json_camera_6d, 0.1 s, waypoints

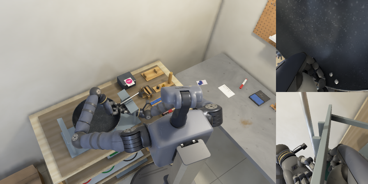R -134 119 1563, -76 13 -63, -59 -52 61, 0, tips 18 36 106, 19 54 108, 6 44 68, -10 41 60, -21 40 55. L -130 119 1556, 80 6 60, 10 -99 -2, 0, tips 17 -35 105, 19 -53 107, 7 -43 70, -10 -40 63, -21 -39 57. Base. Camera 1478, 2 -62 -78
{"right": {"position": [-0.134, 0.119, 1.563], "rotation": [0.254, -0.842, -0.476, -0.594, -0.524, 0.610], "gripper": 0.000, "thumb": [0.018, 0.036, 0.106], "index": [0.019, 0.054, 0.108], "middle": [0.006, 0.044, 0.068], "ring": [-0.010, 0.041, 0.060], "little": [-0.021, 0.040, 0.055]}, "left": {"position": [-0.130, 0.119, 1.556], "rotation": [-0.596, -0.077, 0.800, 0.098, -0.995, -0.023], "gripper": 0.000, "thumb": [0.017, -0.035, 0.105], "index": [0.019, -0.053, 0.107], "middle": [0.007, -0.043, 0.070], "ring": [-0.010, -0.040, 0.063], "little": [-0.021, -0.039, 0.057]}, "base": [0.000, 0.000, 0.000]}

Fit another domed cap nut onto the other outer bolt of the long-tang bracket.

{"right": {"position": [-0.135, 0.119, 1.561], "rotation": [0.262, -0.843, -0.470, -0.591, -0.526, 0.612], "gripper": 0.001, "thumb": [0.019, 0.038, 0.105], "index": [0.019, 0.052, 0.107], "middle": [0.006, 0.044, 0.068], "ring": [-0.010, 0.041, 0.060], "little": [-0.021, 0.039, 0.056]}, "left": {"position": [-0.129, 0.120, 1.556], "rotation": [-0.595, -0.096, 0.798, 0.109, -0.993, -0.039], "gripper": 0.001, "thumb": [0.017, -0.036, 0.105], "index": [0.019, -0.050, 0.106], "middle": [0.007, -0.043, 0.069], "ring": [-0.010, -0.040, 0.061], "little": [-0.021, -0.040, 0.055]}, "base": [0.000, 0.000, -0.001]}
